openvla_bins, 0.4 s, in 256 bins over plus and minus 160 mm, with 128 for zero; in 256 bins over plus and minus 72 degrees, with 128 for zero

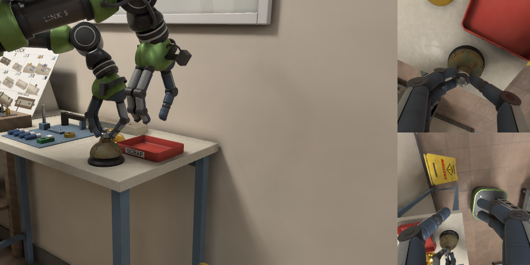R -91 -38 725, -8 98 18, -57 11 -81, 45, tips 0 -31 146, 12 30 146, -12 30 146. L -240 -1 943, -14 95 26, 96 20 -22, 19, tips 0 18 144, 12 -19 146, -12 -18 146. Base. Camera 1196, 4 -97 -24

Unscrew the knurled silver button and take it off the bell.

128 128 128 128 128 128 92 128 128 128 128 128 128 128 128 128 127 127 126 125 210 149 52 128 131 128 128 126 128 128 125 128 128 128 128
